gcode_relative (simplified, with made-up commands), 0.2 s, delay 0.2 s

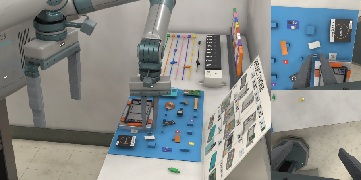R 524 -324 313, 0 0 -100, 0 -100 0, 128. L 549 120 36, -1 0 -100, -89 -45 1, 22. Base. Camera 1047 -1011 768, -39 81 -44, 90 43 -1

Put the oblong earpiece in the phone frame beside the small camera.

G4 P0
